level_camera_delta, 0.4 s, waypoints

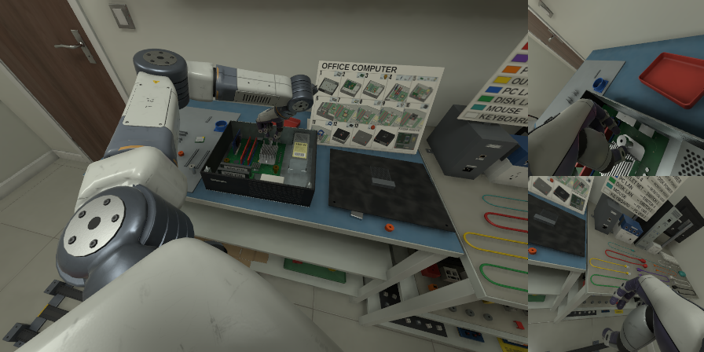R 453 322 -9, 0 100 0, 71 0 70, 37, tips 15 20 124, 24 73 125, 6 73 125, -10 40 66, -22 39 60. L 27 430 585, 0 100 0, 73 0 -68, 10, tips 15 -30 124, 16 -65 125, 7 -45 63, -10 -43 56, -22 -41 51. Base. Head 45 48. Camera 508, 0 74 67, 100 0 0

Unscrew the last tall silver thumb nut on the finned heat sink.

R499500500500499499501t500500500i500500500m500500500r500500500l500500500 L500500499500616501503t500503500i500499500m500501506r500502508l501502506 B500500500 E499500
